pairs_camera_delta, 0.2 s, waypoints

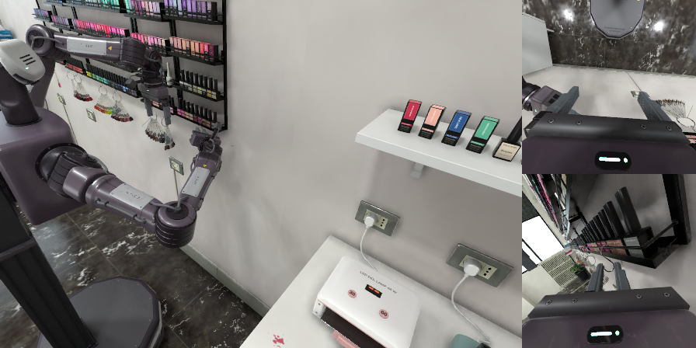R -255 -181 1109, -37 -52 76, 83 17 53, 20. L -400 -222 1024, -6 84 55, -78 -38 50, 110. Camera 709, 6 -84 -54

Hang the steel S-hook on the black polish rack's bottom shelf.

R: position x=+0 y=+0 z=+0 rotation rx=-0.3 ry=-0.2 rz=+0.3 grip=+26 | L: position x=+0 y=+0 z=+0 rotation rx=+0.0 ry=+0.0 rz=-0.1
